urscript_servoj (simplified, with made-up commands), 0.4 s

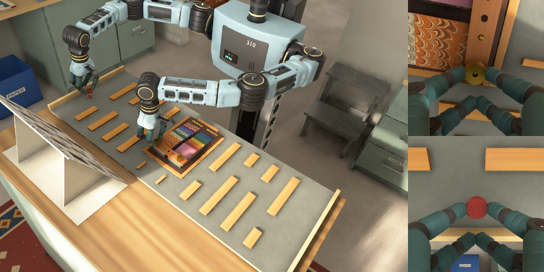R joints 101 65 -102 80 90 -90 14, 514 -446 78, 0 -8 -100, 100 1 0, 18, tips 18 -16 131, 19 18 131, -19 6 127, -19 -7 127. L joints 91 -7 -92 51 -88 89 67, 530 -67 63, 0 0 -100, 99 16 0, 16, tips 18 15 131, 19 -17 131, -19 -5 128, -19 6 128. Torso joints 656. Base. Camera 1045 509 862, -58 -40 -71, -62 78 6
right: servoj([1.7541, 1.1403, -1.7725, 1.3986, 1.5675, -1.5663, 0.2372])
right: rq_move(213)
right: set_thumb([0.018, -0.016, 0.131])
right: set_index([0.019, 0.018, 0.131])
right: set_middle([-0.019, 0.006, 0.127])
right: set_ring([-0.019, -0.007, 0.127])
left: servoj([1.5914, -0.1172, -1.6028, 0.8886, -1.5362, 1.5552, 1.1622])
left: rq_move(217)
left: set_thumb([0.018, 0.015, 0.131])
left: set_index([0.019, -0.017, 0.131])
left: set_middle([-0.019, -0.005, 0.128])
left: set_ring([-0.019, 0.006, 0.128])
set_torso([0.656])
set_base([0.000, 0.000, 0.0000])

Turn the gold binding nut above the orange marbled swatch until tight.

right: servoj([1.7556, 1.1431, -1.7722, 1.4033, 1.5671, -1.5681, 0.2391])
right: rq_move(247)
right: set_thumb([0.018, -0.005, 0.127])
right: set_index([0.019, 0.001, 0.124])
right: set_middle([-0.019, 0.002, 0.125])
right: set_ring([-0.019, -0.003, 0.125])
left: servoj([1.5944, -0.0331, -1.5964, 1.0686, -1.5419, 1.5560, 0.2831])
left: rq_move(251)
left: set_thumb([0.018, -0.004, 0.122])
left: set_index([0.019, 0.010, 0.117])
left: set_middle([-0.019, 0.014, 0.116])
left: set_ring([-0.019, -0.014, 0.116])
set_base([0.000, 0.000, 0.0003])
